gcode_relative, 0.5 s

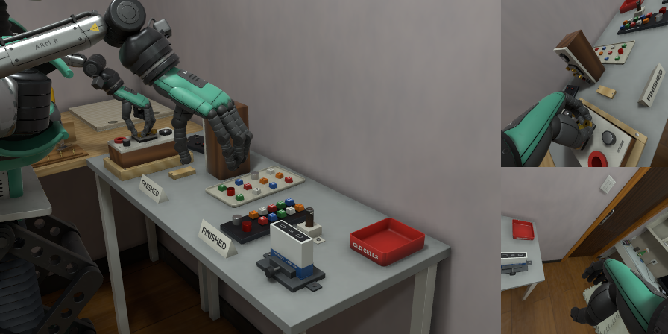R 261 -479 343, 1 -1 -100, 77 -63 1, 60, tips 15 9 124, 21 84 125, 4 84 125, -12 85 122, -27 87 109. L 395 340 117, -1 0 -100, -93 38 1, 9, tips 15 -35 124, 24 -58 125, 6 -59 125, -10 -41 57, -21 -41 52. Base. Camera -43 -1186 645, 43 82 -39, 88 -47 -3

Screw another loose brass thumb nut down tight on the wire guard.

T1 G91 G1 X0.0 Y0.0 Z0.0 A0.0 B0.0 C0.0 S60.5
T2 G91 G1 X0.3 Y1.3 Z0.1 A0.1 B0.0 C-47.3 S0.0
T2 M100 (middle) -0.3 1.2 -0.5
T2 M100 (ring) -0.9 -1.4 -1.1
